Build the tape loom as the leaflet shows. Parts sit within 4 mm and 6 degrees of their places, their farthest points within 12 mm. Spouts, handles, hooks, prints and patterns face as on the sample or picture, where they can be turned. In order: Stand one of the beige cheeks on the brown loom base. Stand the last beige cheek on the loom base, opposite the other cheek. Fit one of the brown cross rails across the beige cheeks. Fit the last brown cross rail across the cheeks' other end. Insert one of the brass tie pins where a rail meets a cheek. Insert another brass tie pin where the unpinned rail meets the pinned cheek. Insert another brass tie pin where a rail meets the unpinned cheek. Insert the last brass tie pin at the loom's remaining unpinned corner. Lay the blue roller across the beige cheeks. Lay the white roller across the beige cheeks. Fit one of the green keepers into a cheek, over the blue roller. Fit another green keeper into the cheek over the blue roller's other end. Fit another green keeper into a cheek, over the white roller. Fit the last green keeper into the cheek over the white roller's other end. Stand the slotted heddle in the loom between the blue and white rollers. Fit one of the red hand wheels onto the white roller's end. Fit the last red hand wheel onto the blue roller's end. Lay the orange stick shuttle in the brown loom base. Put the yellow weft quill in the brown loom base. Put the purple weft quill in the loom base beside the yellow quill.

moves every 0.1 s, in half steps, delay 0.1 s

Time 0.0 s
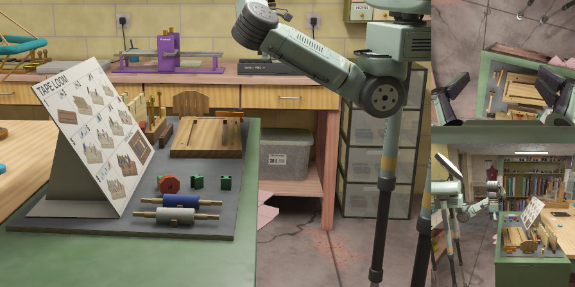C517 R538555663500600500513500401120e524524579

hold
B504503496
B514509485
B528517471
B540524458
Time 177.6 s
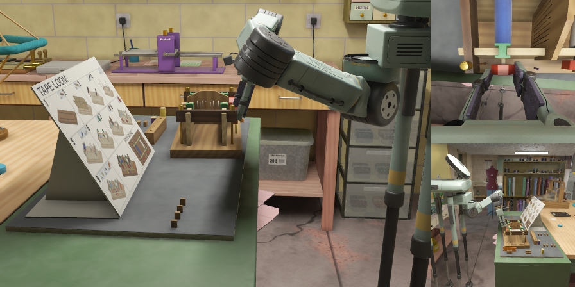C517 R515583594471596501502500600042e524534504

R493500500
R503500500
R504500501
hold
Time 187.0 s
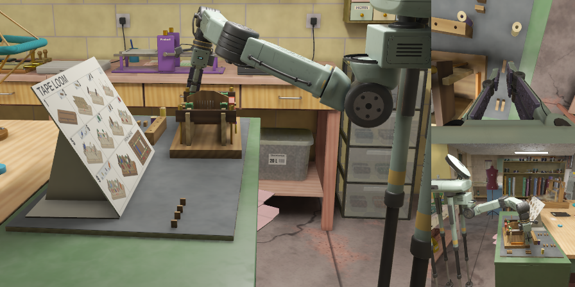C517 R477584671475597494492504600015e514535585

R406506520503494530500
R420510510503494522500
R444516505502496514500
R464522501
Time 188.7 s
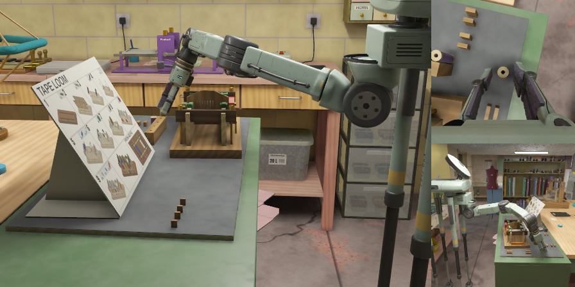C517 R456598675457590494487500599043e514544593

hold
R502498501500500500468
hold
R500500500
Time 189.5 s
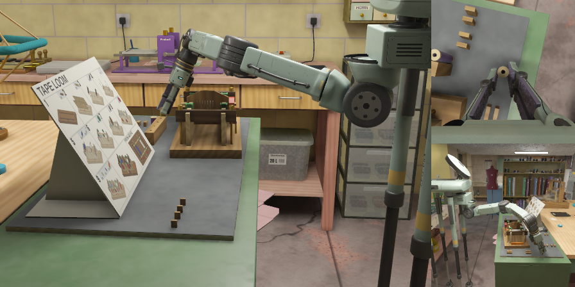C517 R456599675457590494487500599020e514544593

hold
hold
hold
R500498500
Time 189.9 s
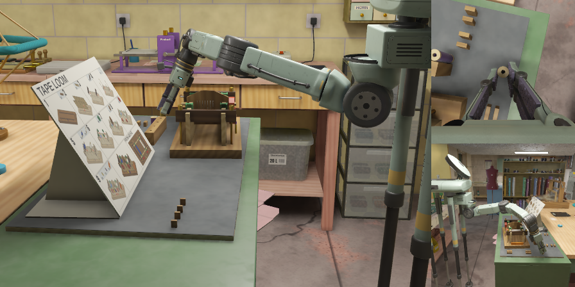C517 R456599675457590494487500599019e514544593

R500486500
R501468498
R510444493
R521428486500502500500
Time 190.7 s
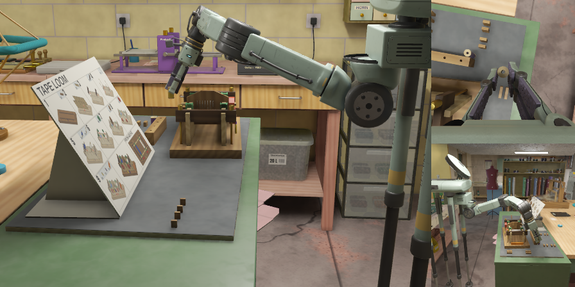C517 R466578668456590497493500600019e514533584

R578448439500512497500e485488424
R578452436498512499500e489488427
R577454430498512499500e498482426
R574456428497512498500
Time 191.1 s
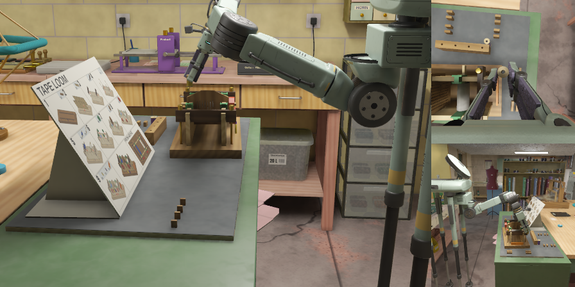C517 R482567655455589502502499600019e511529567

R573460422497512498500
R569464417500512497500
R564468413500512497500
R561476411498512499500
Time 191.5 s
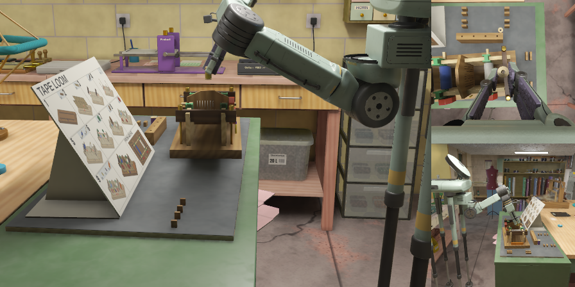C517 R497558638456590506512499599019e513524549

R557490410498510499500
R551502411498510496500e508522419
R545520416498510496500e514522418
R538538429498510499500e516522422
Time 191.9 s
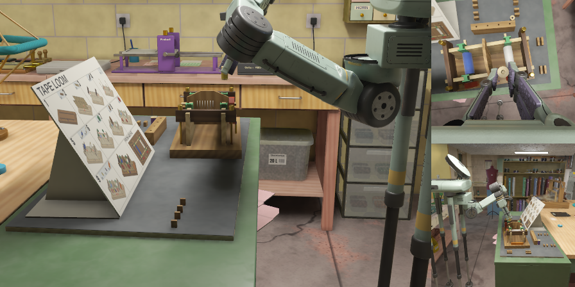C517 R509556619457590509520500598019e516525531

R531558441498510499500
R523574455500510497500
R515584469
R509578482498504499500
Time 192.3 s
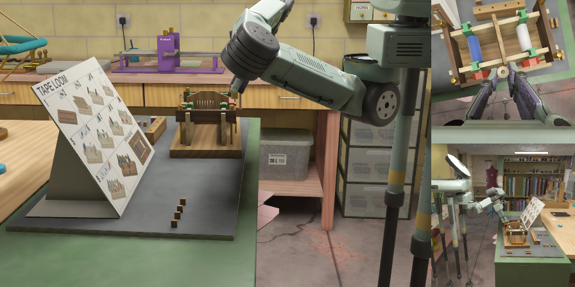C517 R515570608458590512527500596019e518532516

R506562492
R501544498
R500526500
R500514500
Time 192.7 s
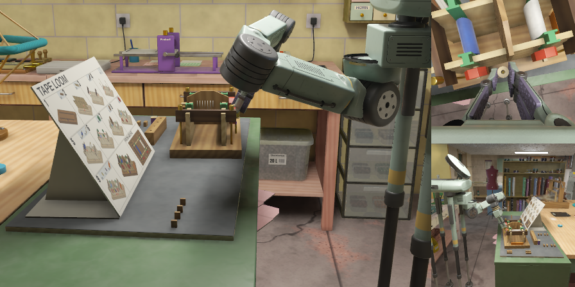C517 R516582606458590511528501596019e517538513

R500506500
hold
hold
R500500500
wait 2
R500504500
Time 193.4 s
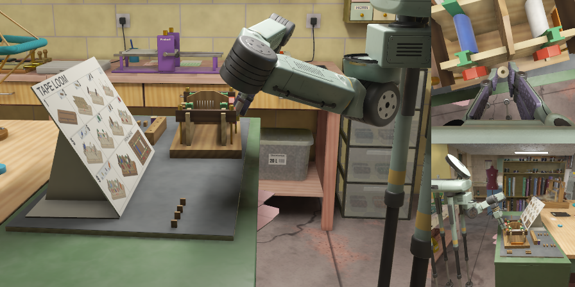C517 R516583606458590512528500596019e517538513

R500508500
R500512500e495512496
R500512500
R500514500
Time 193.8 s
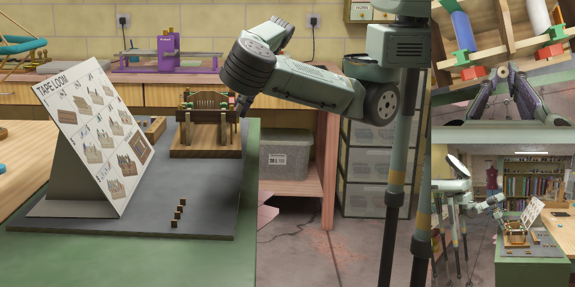C517 R516585606458590512528500596019e517539513

R500514500
R500516500
R500516500503500500500
R500518500
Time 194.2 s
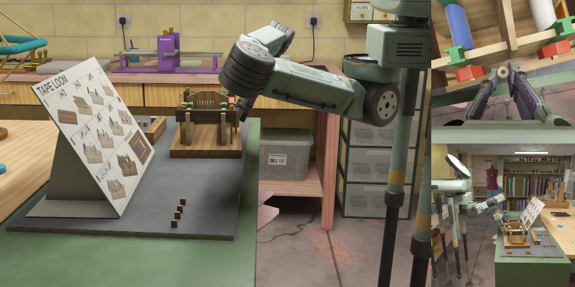C517 R516588606458590512528500596019e516541513

R500520500500500500500
R500520500
R500516500
hold
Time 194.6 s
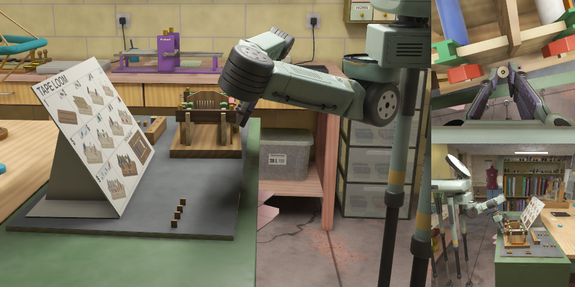C517 R516592606458590512528500596019e516543512

R500502500
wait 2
R500502500500500500510
R500498500500500500505
R500486500
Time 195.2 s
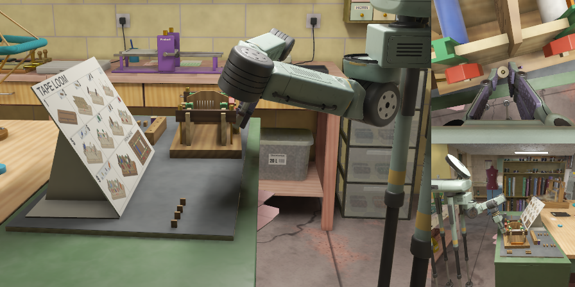C517 R516593606458590512528500596020e516543512

R500468500
R498442499
R497418500500498500500
R488404503500496500500e507466508
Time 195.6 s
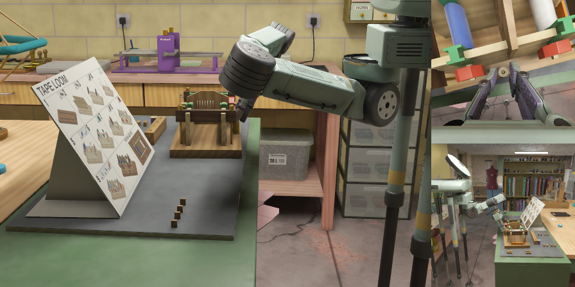C517 R516586606458590512528500596024e517540512

R478402506500494500500
R464414508498494499500
R450424510498494499509
R434446515500494500500
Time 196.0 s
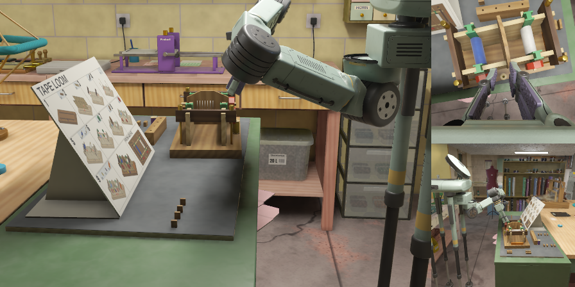C517 R511566607458590511524500597024e519532515

R419462522502492501500
R407482528500492500500e485498534
R402498534500492500500e480506540
R402516542502492501500e477510545
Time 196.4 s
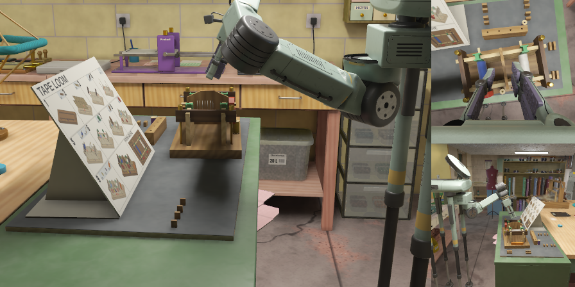C517 R495557611459591508519500598033e517529520

R405528547502492501500e475512554
R411536553499492502500
R414540558500492503500
R421544563500492503500
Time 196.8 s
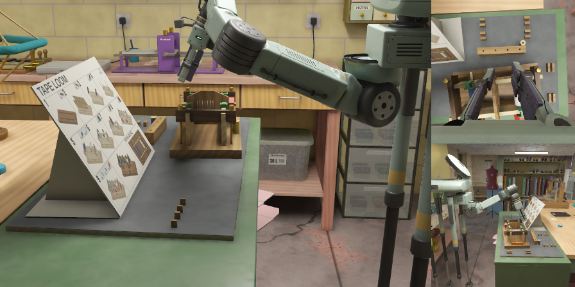C517 R475562621459591505513500599033e512531532

R425550564502492501500
R431558566502492501500
R438566563502494501500
R453566553500496503500
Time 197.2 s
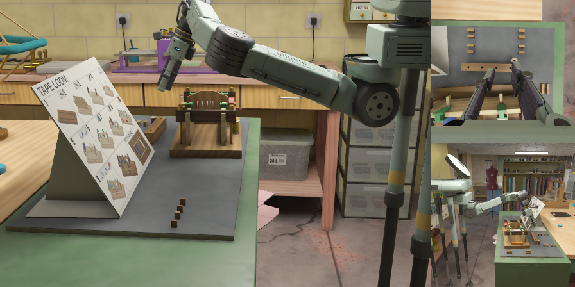C517 R459572634459591503507500600033e508536547

R467566538
R482554521502498501500
R493544510
R499528504
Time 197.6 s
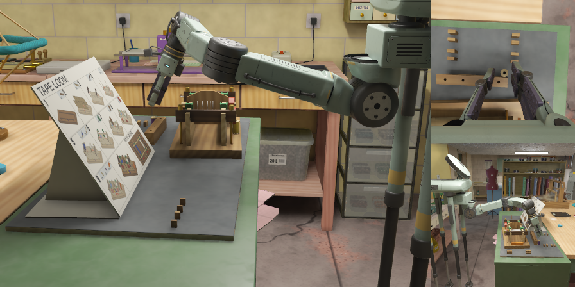C517 R451585642459591502504500600033e505543557

R502516501
R500506500
hold
hold
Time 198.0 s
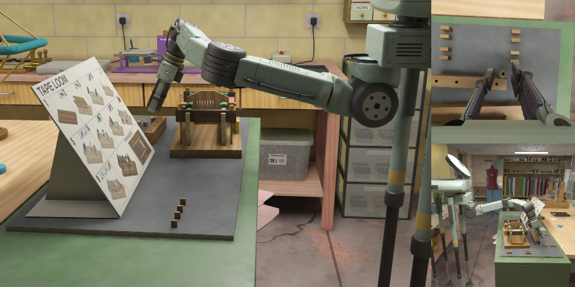C517 R451589643459591502504500600033e505544556

R499510502
R499520502
R500528503
R500530500499502502500
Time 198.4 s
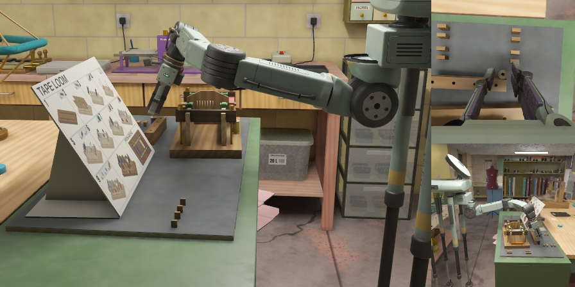C517 R451592643459591502504500600033e504545556

R501526498
R501518498500500500500
hold
hold
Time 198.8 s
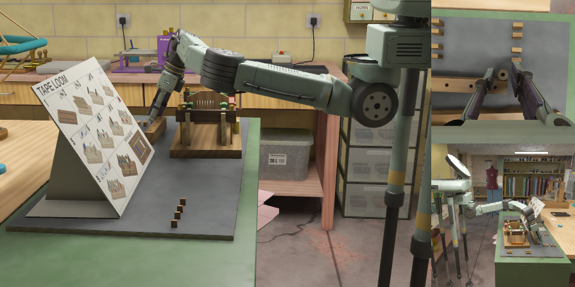C517 R451596643458591502505500600033e504548556

R499500502500500500478
hold
R500500500
hold
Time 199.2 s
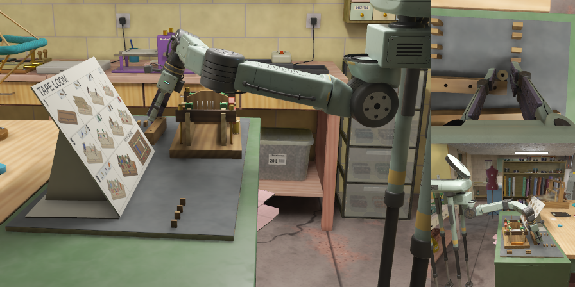C517 R451597643458591502505500600025e504548556

hold
hold
hold
R500500500500500500492
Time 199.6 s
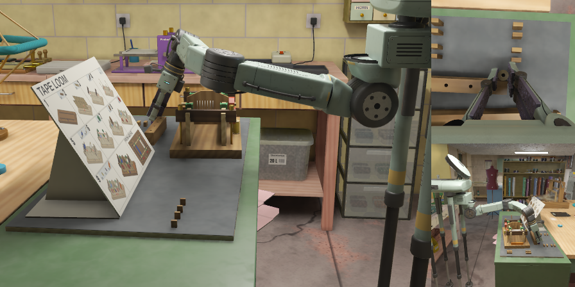C517 R451596643458591502505500600018e504548556

R500498500
R500486500
R500468500
R503440500
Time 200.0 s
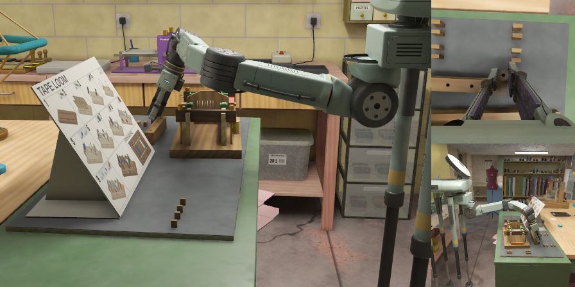C517 R451594643458591502505500600018e504547556

R510418497
R519404492500502500500
R532402487e513458490
R550410480
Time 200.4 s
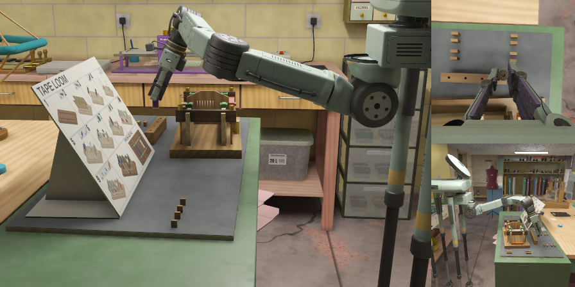C517 R454577642458591503506500600018e506540556

R563424472
R578442466498502499500
R587458463
R595474459498502499500
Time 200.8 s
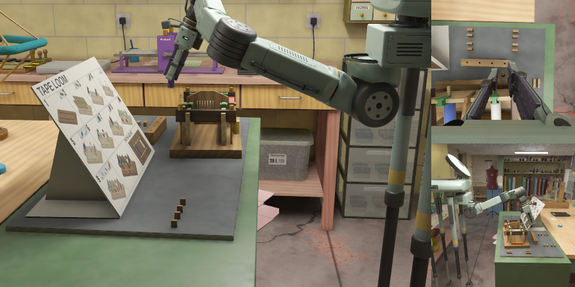C517 R468562636458591503507500600018e509531549

R602486456
R602498456500502497500
R603506455e512496454
R599514457e509502462
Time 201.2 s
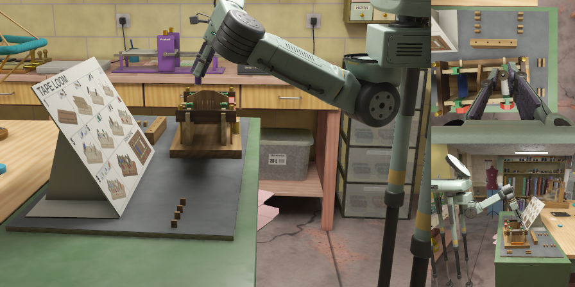C517 R489559627458590504509500600018e513527538

R601522458500502497500e508504466
R591538461e505508469
R578552466e501514476
R550564480
